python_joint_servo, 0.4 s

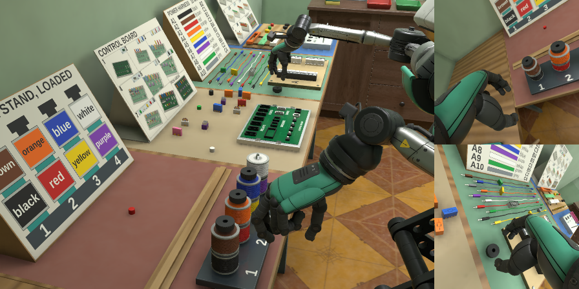R joints 140 98 -120 78 -123 68 -131, 435 -736 871, 0 -1 -100, 44 -90 1, 50, tips 15 14 124, 24 79 126, 6 79 125, -10 40 66, -22 39 59. L joints 114 86 -81 128 79 -77 43, 478 299 973, -1 -1 -100, -100 0 1, 47, tips 15 -16 124, 24 -77 126, 6 -77 125, -10 -40 65, -21 -39 59. Torso joints 158. Base. Camera 555 883 1436, 6 -88 -47, -100 -6 0
right.servo_j([2.439, 1.706, -2.102, 1.361, -2.152, 1.194, -2.282])
right.gripper.move(0.050)
right.move_thumb(0.015, 0.014, 0.124)
right.move_index(0.024, 0.079, 0.126)
right.move_middle(0.006, 0.079, 0.125)
right.move_ring(-0.010, 0.040, 0.066)
right.move_little(-0.022, 0.039, 0.059)
left.servo_j([1.994, 1.506, -1.415, 2.225, 1.371, -1.347, 0.746])
left.gripper.move(0.047)
left.move_thumb(0.015, -0.016, 0.124)
left.move_index(0.024, -0.077, 0.126)
left.move_middle(0.006, -0.077, 0.125)
left.move_ring(-0.010, -0.040, 0.065)
left.move_little(-0.021, -0.039, 0.059)
torso.move(0.158)
base.move(0.000, 0.000, 0.000)

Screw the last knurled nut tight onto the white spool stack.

right.servo_j([2.353, 1.703, -2.165, 1.356, -2.139, 1.066, -2.214])
right.gripper.move(0.037)
right.move_thumb(0.015, 0.021, 0.124)
right.move_index(0.023, 0.071, 0.126)
right.move_middle(0.006, 0.072, 0.125)
left.gripper.move(0.046)
left.move_middle(0.006, -0.078, 0.125)
